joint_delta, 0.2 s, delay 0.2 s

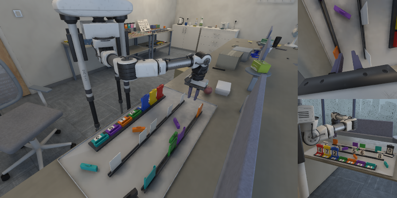R joints 3 94 -87 85 94 -94 -32, 681 367 135, -1 -1 -100, -91 -41 1, 26. Torso joints 576. Base. Camera 1147 -172 567, -73 39 -56, 46 89 2

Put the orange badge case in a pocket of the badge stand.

R404478482337470519430500 B500500500
